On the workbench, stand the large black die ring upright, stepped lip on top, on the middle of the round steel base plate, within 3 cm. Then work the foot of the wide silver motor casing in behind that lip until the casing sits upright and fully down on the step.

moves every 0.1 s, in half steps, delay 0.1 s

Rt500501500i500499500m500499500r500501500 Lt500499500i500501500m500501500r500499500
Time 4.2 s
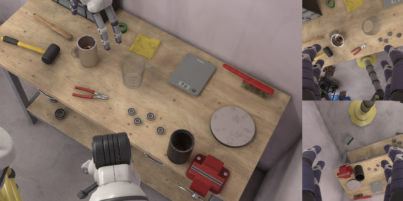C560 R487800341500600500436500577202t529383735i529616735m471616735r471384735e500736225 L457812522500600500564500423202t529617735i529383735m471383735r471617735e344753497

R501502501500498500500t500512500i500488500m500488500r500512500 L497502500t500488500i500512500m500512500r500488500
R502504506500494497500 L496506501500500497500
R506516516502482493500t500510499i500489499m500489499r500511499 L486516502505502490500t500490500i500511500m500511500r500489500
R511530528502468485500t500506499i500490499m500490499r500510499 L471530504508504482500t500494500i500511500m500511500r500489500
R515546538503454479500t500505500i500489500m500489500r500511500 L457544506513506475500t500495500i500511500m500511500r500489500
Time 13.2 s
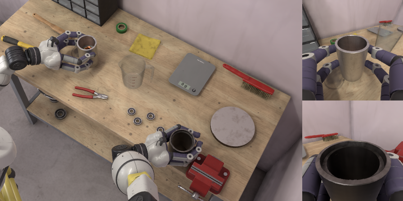C560 R569887423595514528528500404015t529480731i529520727m471520729r471483730e511792319 L439884541587530539541500409086t530554734i529442734m471442734r471554734e274922467

R500486497500498503500e496480493
R499476499e499476487
R499466499498498504500i500481494m500473490r500530488
R500456500498500507500
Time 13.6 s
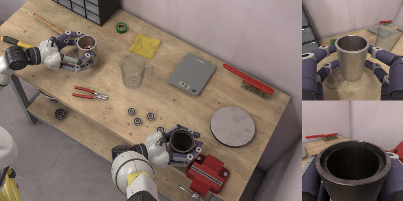C560 R569887422595514528529500404015t529480731i529520727m471520729r471483730e510791319 L439884541587530539541500409086t530554734i529442734m471442734r471554734e274922468

R500448500498500510500
R500450500496500514500
R499450499493500522500
R500460497
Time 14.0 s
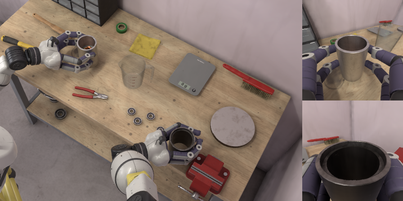C560 R568881423595512529529500404013t529480731i529519726m471520729r471483730e509788318 L439884541587530539541500409086t530554734i529442734m471442734r471554734e274922467

L499500499
hold
hold
hold
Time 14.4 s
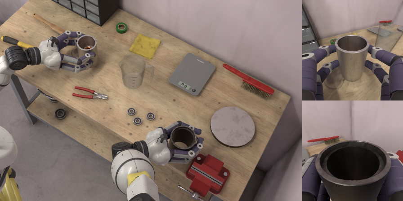C560 R569879423595514529530500404013t529480731i529519726m471520729r471483730e510785315 L439884541587530539541500409086t530554734i529442734m471442734r471554734e274922467

R497484497493502519500
R497486497492502524500
R499486496491502524500
hold
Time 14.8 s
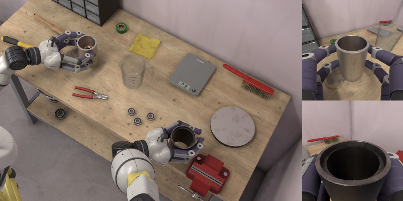C560 R568879423594517529529500404013t529480731i529519726m471520729r471483730e510784315 L439884541587530539541500409086t530554734i529442734m471442734r471554734e274922467

R499488496
R500486497495500518500
R499486496
R499484496493502519500
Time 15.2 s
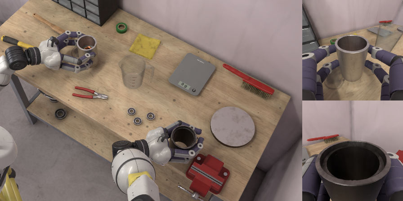C560 R569879423594518529529500404013t529480731i529519726m471520729r471483730e510784314 L439884541587530539541500409086t530554734i529442734m471442734r471554734e274922467

R497478497
R501462499
R506444500
R518438505e495470486
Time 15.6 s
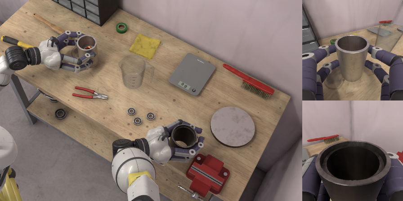C560 R569877423594519529529500404013t529480731i529519726m471520729r471483730e510782313 L439884541587530539541500409086t530554734i529442734m471442734r471554734e274922467

R536446516493500517500e498480491
R555462529e504498496
R576474534496498517500e513516499
R587482541498496515500e517528504 L499498499
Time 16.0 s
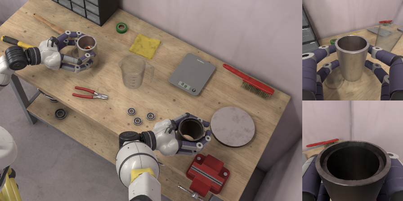C560 R577869428595518527527499404013t529480731i529519726m471520729r471483730e509780313 L439884541587530539541500409086t530554734i529442734m471442734r471554734e274922467

R591486545e517534507 L499494499
R591486545496494514500e515536508 L499484499e503490503
R591484545e527550503 L499466499e504482510
R591482545e536562498 L499444499
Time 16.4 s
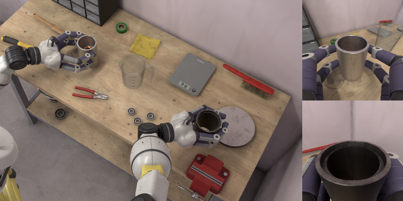C560 R597869438595516527527499404013t529480731i529519726m471520729r471483730e511789316 L439884541587531539541500409086t529554734i529442734m471442734r471554734e274922469

R592484541498494515500e525564502 L497420497e511474536
R590484541e512556513 L492402494e510464539
R589476544499490511500e501546523 L493394495e510452539
R583482539 L492406494
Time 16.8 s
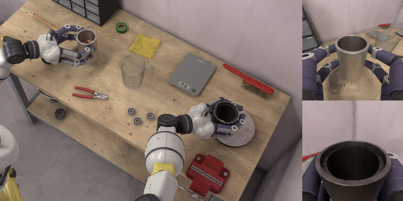C560 R617869449595515526527499404013t529480731i529519726m471520729r471483730e514805320 L439870542587530539541500409086t529554734i529442734m471442734r471554734e276917475

R572488535e502570514 L495414497e505480527
R558498526498494513500e499572517 L496412498e513464542
R538514512e492558518 L496412496e509456546
R517530507e494538511 L493410495e510454547
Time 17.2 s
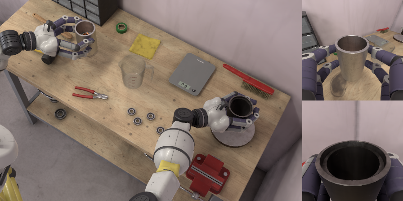C560 R632871457595515527527500404013t529480731i529519726m471520729r471483730e512822327 L439856542587531539541500409086t529554734i529442734m471442734r471554734e279908485

R501538501e498524504 L495410494e509454540
R495530494 L493416495
R492518494 L493430495
R495506494e496500504 L495440497e506482516
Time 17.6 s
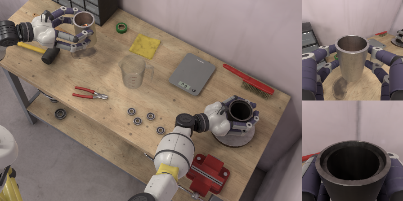C560 R634880458595513529530500404013t529480731i529519726m471520729r471483730e510833329 L439842541587531539541500409086t529554734i529442734m471442734r471554734e281897495

R498502494e492500509 L493458495e503484513
R493504495e496496504 L493470498e499492508
Re500494500 Le497500503
Re500492500 L497484497
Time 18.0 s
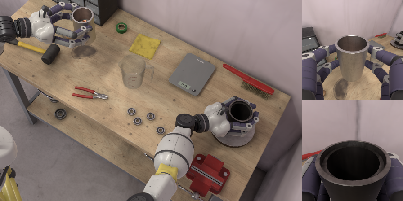C560 R634882458595515529529500404013t529480731i529519726m471520729r471483730e510835330 L439835541587530539541500409086t529554734i529442734m471442734r471554734e282892498

Re499494501
Re497496503
Re496498504
Re494500505
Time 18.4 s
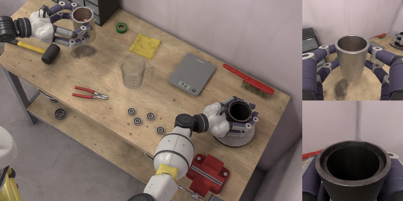C560 R633882458594515529529500404013t529480731i529519726m471519729r471483730e510834329 L439835541587530539541500409086t529554734i529442734m471442734r471554734e282892498

hold
hold
R502514496502498496500t500512496i500491498m500485495r500517494 L500488494
R503512497t500501500i500499500m500498500r500502500 L506488492
